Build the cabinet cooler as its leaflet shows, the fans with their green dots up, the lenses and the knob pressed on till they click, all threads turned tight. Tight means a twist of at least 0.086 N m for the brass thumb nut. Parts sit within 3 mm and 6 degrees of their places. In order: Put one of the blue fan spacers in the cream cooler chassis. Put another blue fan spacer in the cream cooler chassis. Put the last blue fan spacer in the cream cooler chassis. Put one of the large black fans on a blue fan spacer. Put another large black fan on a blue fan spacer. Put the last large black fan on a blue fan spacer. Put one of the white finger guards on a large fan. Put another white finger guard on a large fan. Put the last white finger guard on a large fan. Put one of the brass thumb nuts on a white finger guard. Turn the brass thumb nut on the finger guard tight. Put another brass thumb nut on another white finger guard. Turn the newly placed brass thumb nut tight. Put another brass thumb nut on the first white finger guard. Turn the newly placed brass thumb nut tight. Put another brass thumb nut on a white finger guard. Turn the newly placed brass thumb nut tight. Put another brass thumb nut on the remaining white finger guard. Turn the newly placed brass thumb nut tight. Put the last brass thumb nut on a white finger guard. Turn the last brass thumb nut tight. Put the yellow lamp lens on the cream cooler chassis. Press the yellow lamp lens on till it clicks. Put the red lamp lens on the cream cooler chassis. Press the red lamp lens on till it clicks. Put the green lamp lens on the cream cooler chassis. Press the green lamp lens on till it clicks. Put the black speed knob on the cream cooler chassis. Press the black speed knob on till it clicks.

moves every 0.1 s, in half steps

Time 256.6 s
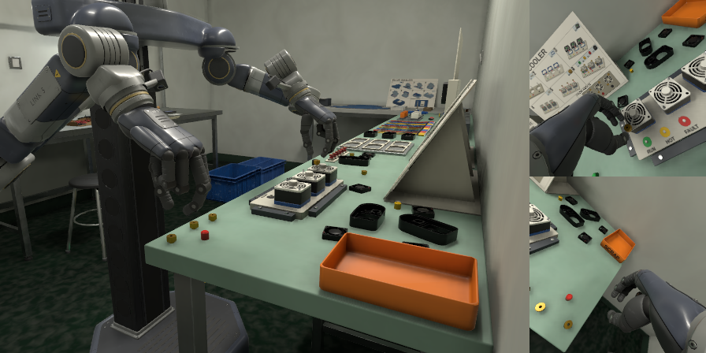C514 R468542379500600500595500468023t515528624i524566626m506566625r490540566l478539559e383533407 L534542485501600500412500547021t517471624i524434626m506435625r490459560l478460556e532517569

R474514550500466500500 L537482578l500500502e474500584
R475516548500466500500 L543490590r500500502l500500502e461508597
R475522544500468500500 L544496592r500500502e452512596
R478528536502470501500 L544498592r500500502e444512590
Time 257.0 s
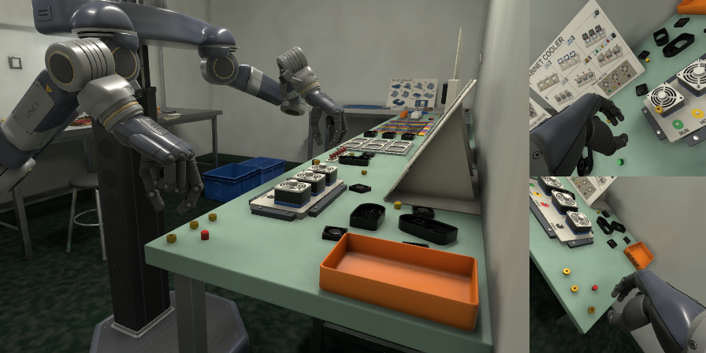C514 R463546389500600499600500493023t515528624i524566626m506566625r490540566l478539559e378537414 L543539503501600500412500547023t515472624i524434626m506435625r490459564l478461559e524518589

R487522523503478499500 L544496592l501500501e439514579
R494512508500490500500 L544496592e436524563
R497506501500496500500 L544498592m500499501r500501501
L544498592
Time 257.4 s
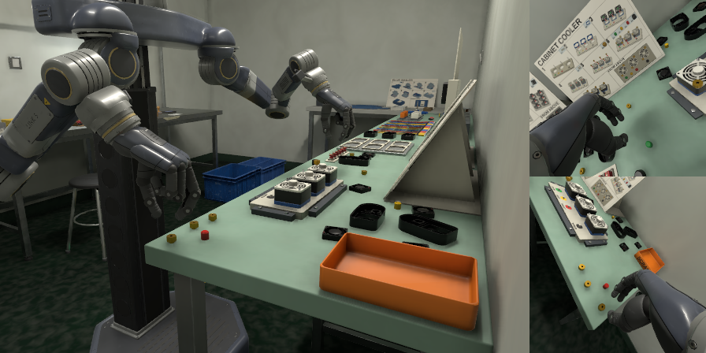C514 R461550392500600500600500504023t515528624i524566626m506566625r490540566l478539559e378539417 L553539523500600500412500547023t515472624i524434626m506435625r490459566l479461559e510522604

L542496591
R499498502 L543496590e452500535
L543496590e458496530
L540498587e465496522
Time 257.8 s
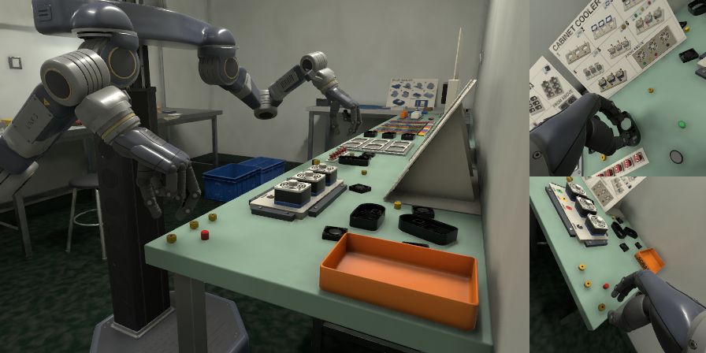C514 R461550392500600500600500504023t515528624i524566626m506566625r490540566l478539559e378539417 L563538543500600500412500547023t515472624i524434626m506434626r490460566l479461559e499523612

L532504567
L520510545
L510508521
hold
